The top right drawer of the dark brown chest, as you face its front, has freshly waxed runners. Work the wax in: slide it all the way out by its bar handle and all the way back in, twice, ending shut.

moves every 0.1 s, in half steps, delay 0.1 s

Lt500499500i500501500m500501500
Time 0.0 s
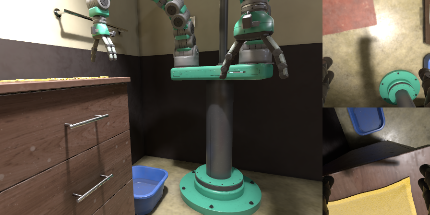C510 R432480489500600500580500440126t500425646i512574647m488574647e466379533 L560503383500600500420500560126t500575645i512426647m488426647e580393428

L494500502500500503500t500494500i500506500m500506500
L486502505501498504500t500488500i500512500m500512500
L474508512501494512500t500489500i500511500m500511500
L457514516503490520500t500491500i500511500m500511500
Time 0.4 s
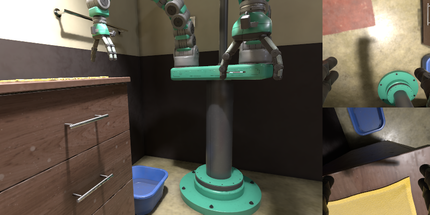C510 R432481489500600500580500440126t500425646i512574647m488574647e466379533 L557503384496600500419496558110t500564646i512437647m488437647e580393428

L442520522502488526500t500493500i500511500m500511500
L431522528502486530500t500494500i500511500m500511500
L428524530502484533500t500494500i500511500m500511500
L426524527500484534500t500494500i500511500m500511500
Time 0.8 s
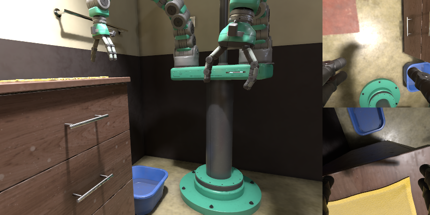C510 R432481489500600500580500440126t500425646i512574647m488574647e466379532 L542508389475597500416478549089t500556646i512450647m488450647e583396428

L425524530503484535500t500493500i500511500m500511500
L425524533503484535500t500492500i500511500m500511500
L424526528502484536500t500491500i500505500m500505500
L425526530503484535500t500491500i500504500m500504500
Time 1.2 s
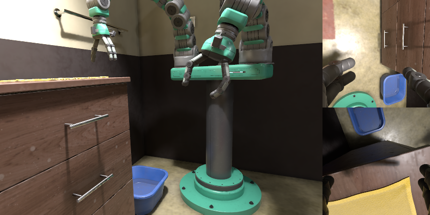C510 R432481489500600500580500440126t500425646i512574647m488574647e466379533 L525513395451587497419456539068t500547646i512462647m488462647e587404428

L426526531502484533500t500491500
L425526530502484533500t500501500i500503500m500503500
L426526531502486533500t500493499i500509499m500509499e516580515
L431524528501486532500t500496500i500501500m500501500e509582523
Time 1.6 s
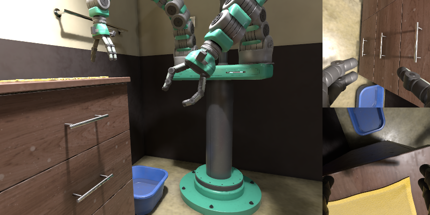C510 R432481489500600500580500440126t500425646i512574647m488574647e466379532 L508518401432573492428437530058t500541646i512466647m488466647e590419429

L438522528501486529500t500492499i500504499m500504499e504580529
L448520523500488524500t500499500i500497500m500497500e494564522
L457518519500490520500i500497500m500497500e484544512
L460514517501492519500e480536507
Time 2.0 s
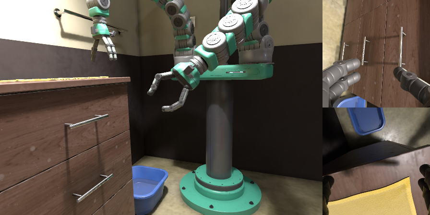C510 R432481489500600500580500440126t500425646i512574647m488574647e466379532 L496522406421560487438425523052t500536646i512466646m488466646e588432434

R500500500 L454516519503490520500e473540510
L445518520500488524500e461550514
L438522520500486527500e450558519
L430522523501486532500e434564526
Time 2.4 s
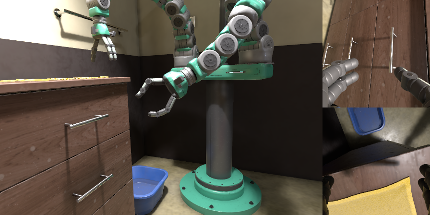C510 R432481489500600500580500440126t500425646i512574647m488574647e466379532 L484525411413546481451415518054t500536646i512465646m488465646e580442436

L427526526502484533500e420568529
L433522524501484532500e417562528
L445520520502486526500e423554527
L459512515501492519500e442538522
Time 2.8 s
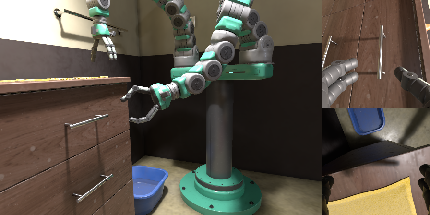C510 R432481489500600500580500440126t500425646i512574647m488574647e466379532 L470530415408528472468406512054t500536646i512465646m488465646e562454442

L475506510499496513500e463526514
L489502505
L497500502500498503500
hold
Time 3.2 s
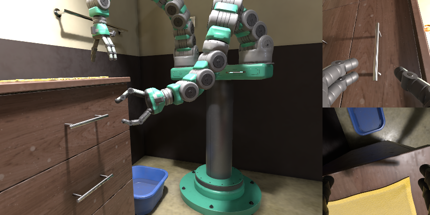C510 R432481489500600500580500440126t500425646i512574647m488574647e466379532 L467531417407522470473404512054t500536646i512465646m488465646e558458444

hold
L490504497t500496500i500503500m500503500
L477506492t500495500i500505500m500505500
L470508490t500495500
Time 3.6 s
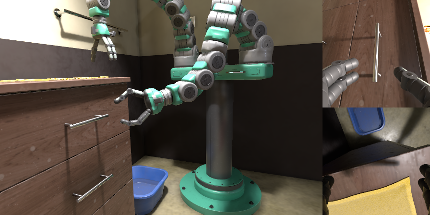C510 R432481489500600500580500440126t500425646i512574647m488574647e466379532 L464531416407522470473404512050t500534646i512467647m488467647e555458445

L466508488t500495500i500505500m500505500
L463508487t500495500i500505500m500505500
L459508488t500494500i500505500m500505500
L456506487t500494500i500505500m500505500
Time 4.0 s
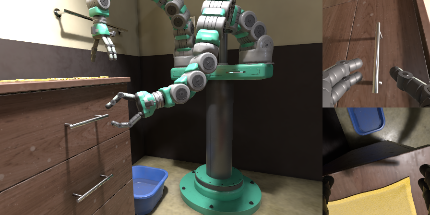C510 R432481489500600500580500440126t500425646i512574647m488574647e466379532 L456533413407522470473404512038t500527646i512473647m488473647e546461448

L459508485t500494500i500505500m500505500
L459510488t500494500i500505500m500505500
L461508487t500494500i500505500m500505500
L462506488t500494500i500505500m500505500
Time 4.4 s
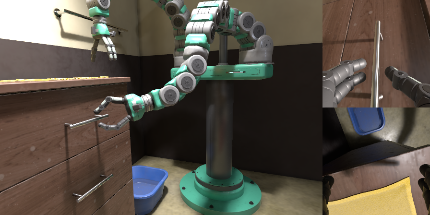C510 R432481489500600500580500440126t500425646i512574647m488574647e466379532 L447535410407522470473404512024t500520646i512478647m488478647e537465451

L466506490t500495500i500505500m500505500
L473506490t500495500i500505500m500505500
L477508492t500495500i500505500m500505500
L481506494t500495500i500505500m500505500
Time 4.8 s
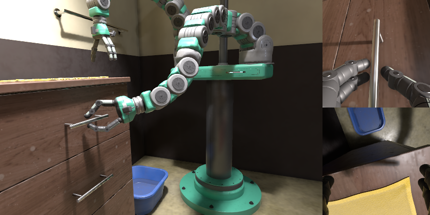C510 R432481489500600500580500440126t500425646i512574647m488574647e466379532 L441537408407522470473404512012t500514646i512484647m488484647e532469453

L486502495t500495500i500505500m500505500
L490500497t500495500i500505500m500505500
Lt500495500i500505500m500505500
L497500500t500496500i500505500m500505500
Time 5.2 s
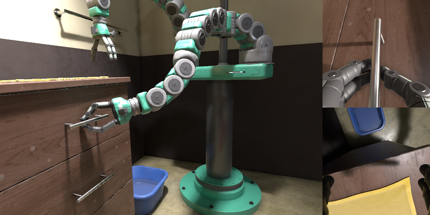C510 R432481489500600500580500440126t500425646i512574647m488574647e466379532 L439537407407522470473404512001t500508646i512490647m488490647e530470454

Li500505500m500505500
Lt500497499i500502499m500502499
Lt500489494i500508496m500509496
L500500500t500481489i500515493m500516492
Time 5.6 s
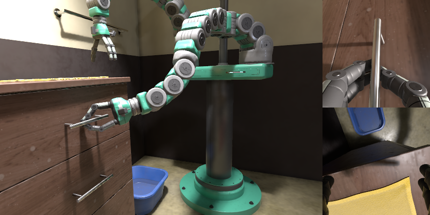C510 R432481489500600500580500440126t500425646i512574647m488574647e466379532 L439537407407522470473404512000t500503645i512494646m488493646e530470454

L503500500t500480488i500516492m500517492
L504500499t500488493i500510495m500511495
L508500497t500495497i500504498m500505498
L509500496t500488494i500509496m500509496
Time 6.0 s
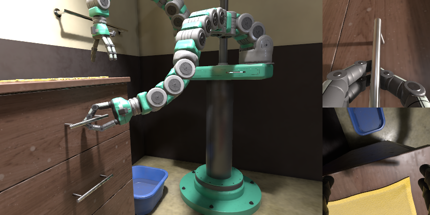C510 R432481489500600500580500440126t500425646i512574647m488574647e466379532 L439537407407522470473404512000t500501644i512496645m488496645e531470453

L511500495t500491495i500507497m500507497
L514500492t500488494i500509496m500509496
R500500500 L522500489t500486492i500511495m500511495
L533500484t500483490i500513493m500513494
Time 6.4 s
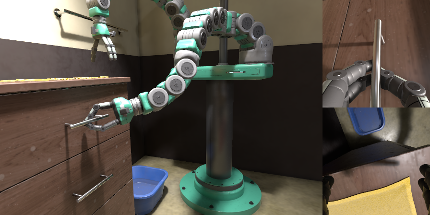C510 R432481489500600500580500440126t500425646i512574647m488574647e466379533 L441537407407522470473404512000t500502644i512495646m488497645e532469452

L553500474t500480487i500516491m500514492
R500500500 L576500465t500478486i500518490m500515491
L594500456t500478485m500516491
L600500454i500518490
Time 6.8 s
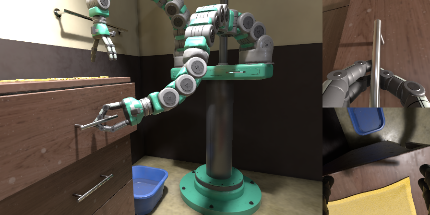C510 R432481489500600500580500440126t500425646i512574647m488574647e466379532 L454537401408522469473404512000t500500643i512496646m488498645e542467445

R500500500 L605502451
L608502451
L608502451
R500500500 L606502452
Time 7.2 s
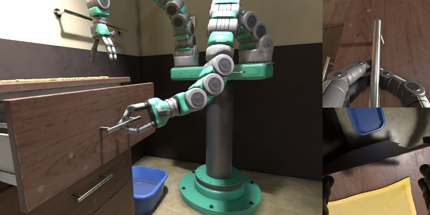C510 R432481489500600500580500440126t500425646i512574647m488574647e466379532 L475537392407522469473404512000t500500643i512496645m488498645e561465434

L606500452
L608500451
L609500450
L608500451e596498452
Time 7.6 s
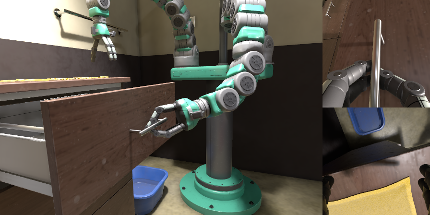C510 R432481489500600500580500440126t500425646i512574647m488574647e466379532 L497537382407523470473404512000t500500643i512496645m488498645e580464424

L605500453
L600500457
L581502465t500480487
L563502471
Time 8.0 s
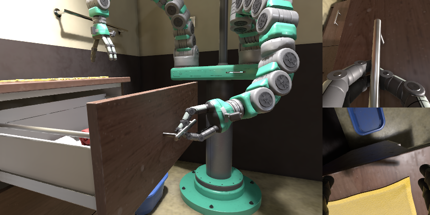C510 R432481489500600500580500440126t500425646i512574647m488574647e466379532 L517537374407522470473404512000t500499643i512497645m488498645e597464418

L546500479
L535500484
L529500486
L526500488
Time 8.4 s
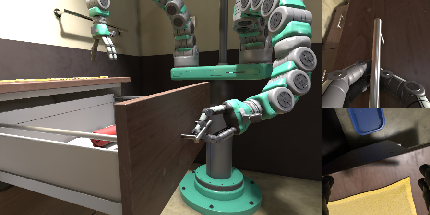C510 R432481489500600500580500440126t500425646i512574647m488574647e466379532 L524537371407523470473404512000t500499643i512497645m488498645e603464416

L519500491
hold
R500500500
L509500496
L508500497
L500498500
L489498505
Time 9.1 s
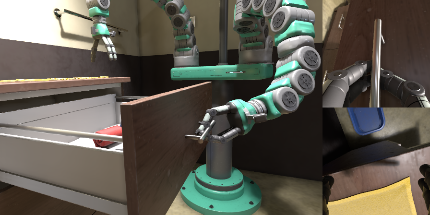C510 R432481489500600500580500440126t500425646i512574647m488574647e466379532 L525537370407523470473405512000t500500643i512497645m488498645e604464415

L465498516
R500500500 L440496526
L412496539
R500500500 L397498545t500483488m500516492
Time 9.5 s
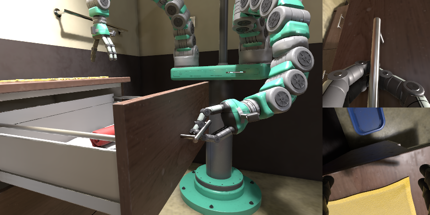C510 R433481489500600500580500440126t500425646i512574647m488574647e466379532 L518537374408523469473404512000t500498643i512497645m488497645e596464418

L391498547i500516492
L391498547i500516491
R500500500 L391498547t500482487i500517491m500517491
L391498547
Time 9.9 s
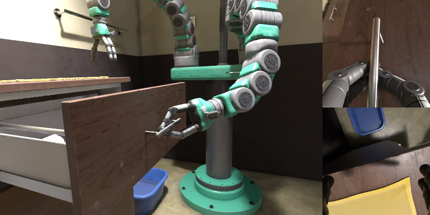C510 R432481489500600500580500440126t500425646i512574647m488574647e466379532 L496537383407523470473404512000t500498642i512497645m488497645e577464425

L391498547
L391498547t500481487
L391498547
L391498547
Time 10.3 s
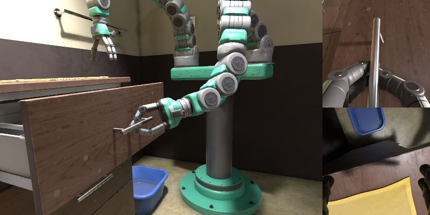C510 R432481489500600500580500440126t500425646i512574647m488574647e466379532 L474537392407522470473404512000t500498642i512497645m488497644e557465435

L392498549t500482488
L395500549
L404500545
L415498540
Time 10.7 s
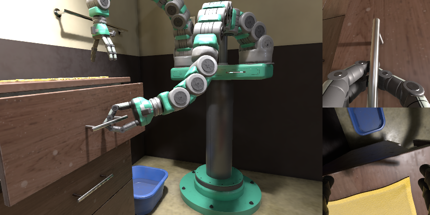C510 R432481489500600500580500440126t500425646i512574647m488574647e466379532 L452537401407522470473404512000t500498642i512497645m488497644e539468447

L438498530
L455498523
L466498515
L474498512
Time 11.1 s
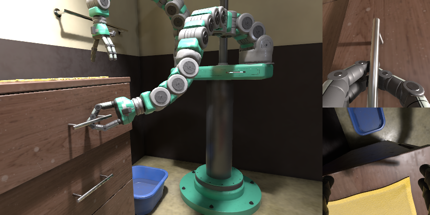C510 R432481489500600500580500440126t500425646i512574647m488574647e466379532 L440537407407522470473404512000t500498642i512497645m488497644e530469453

L489500505t500481487
R500500500
hold
hold
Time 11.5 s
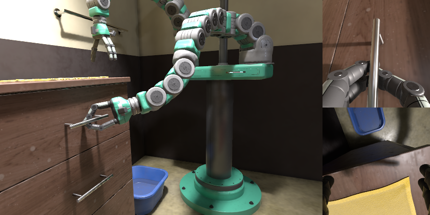C510 R433480489500600500580500440126t500425646i512574647m488574647e466379532 L439537407408523469473404512000t500498642i512497645m488497644e530470454

L497500502
L500502500
L503504500
L506502498
R500500500 L508502497t500485491i500513493m500512494
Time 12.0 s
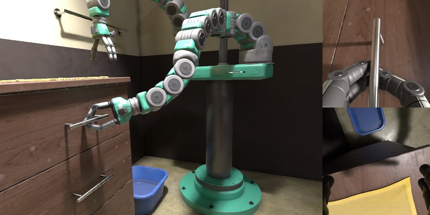C510 R432480489500600500580500440126t500425646i512574647m488574647e466379532 L439537407407522470473404512000t500498642i512497645m488497644e530470454

L511500495t500486492i500512494m500511495
L515500494t500484490i500514493m500513494
L519500491t500481487i500516491m500516492
L523502488t500479486i500517490m500517491
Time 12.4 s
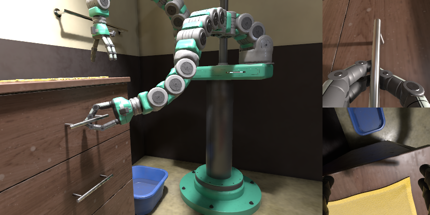C510 R432481489500600500580500440126t500425646i512574647m488574647e466379533 L440537407407522470473404512000t500499643i512496646m488498645e531469453

L533502484i500518490
L551502475
R500500500 L570500467
L587500459
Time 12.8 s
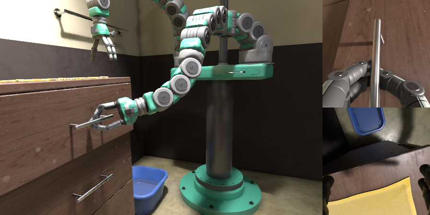C510 R432480489500600500580500440126t500425646i512574647m488574647e466379532 L449537403407522470473404512000t500499643i512497646m488498645e538468448

L593502457
R500500500 L600502454
L602502453
L605502453e591492438
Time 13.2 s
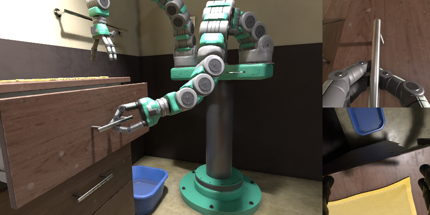C510 R432481489500600500580500440126t500425646i512574647m488574647e466379532 L468537395407522469473404512000t500499643i512497646m488498645e554466438

L603502455
L603502452
L602500453
L605500453
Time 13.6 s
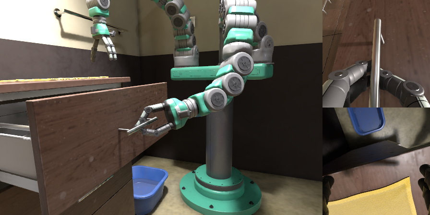C510 R432481489500600500580500440126t500425646i512574647m488574647e466379532 L489537386407523470473405512000t500499643i512497646m488498645e573464427

L605500453
L603500455
L600500454
L593502457
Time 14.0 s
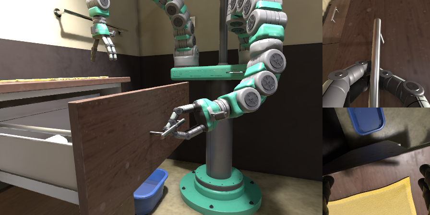C510 R432481489500600500580500440126t500425646i512574647m488574647e466379532 L510537377407523470473404512000t500499643i512497646m488498645e591464420

L583502464
L564500473
L546500479
L535500484
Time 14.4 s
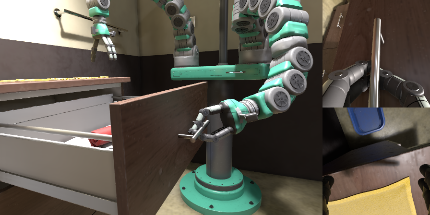C510 R432481489500600500580500440126t500425646i512574647m488574647e466379532 L523537371407523470473404512000t500499643i512497646m488498645e602464416

L528500487
L517500493
R500500500
hold
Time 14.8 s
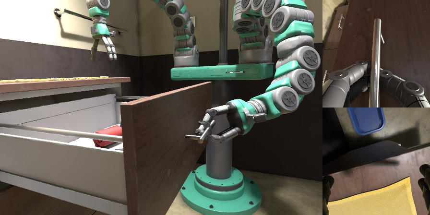C510 R432481489500600500580500440126t500425646i512574647m488574647e466379533 L525537370407523470473404512000t500499643i512497646m488498645e604464416

R500500500
L509500496
L502500499
L491498504
L466498515
R500500500 L442498525
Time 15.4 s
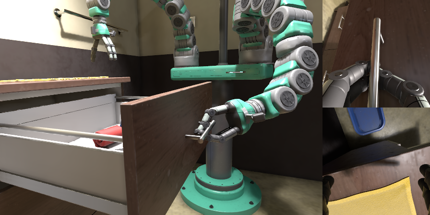C510 R433480489500600500580500440126t500425646i512574647m488574647e466379532 L523537371408523469473405512000t500498643i512497645m488498644e602464417

L412498539
R500500500 L397498545
L391498547
L391498547
